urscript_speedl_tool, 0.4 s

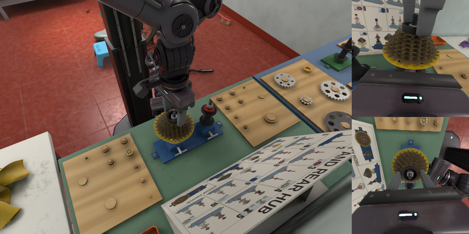R -4 469 366, 0 100 0, -59 0 80, 54. L -4 554 368, 24 21 -95, -97 0 -25, 24. Base. Camera 653, 0 80 61, 100 0 0

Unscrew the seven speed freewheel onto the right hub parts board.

speedl(in_tool([0.000, 0.000, -0.001, -0.01, -0.01, 2.09]), a=5) # right
rq_move(131) # right
speedl(in_tool([0.000, 0.000, 0.000, 0.00, 0.00, 0.00]), a=5) # left
rq_move(255) # left
set_base([0.000, 0.000, 0.000])
